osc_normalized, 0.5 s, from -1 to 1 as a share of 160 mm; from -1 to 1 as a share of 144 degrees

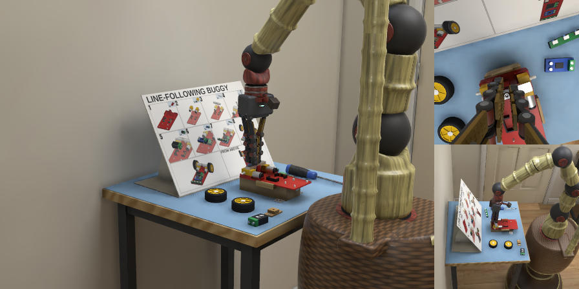R 440 -75 93, 0 0 -100, -26 -97 0, 8. Camera -536 1262 534, 62 -75 -24, -77 -64 1

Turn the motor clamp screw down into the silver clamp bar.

[-0.037, -0.025, 0.000, -0.004, 0.000, -0.446, 0.90]
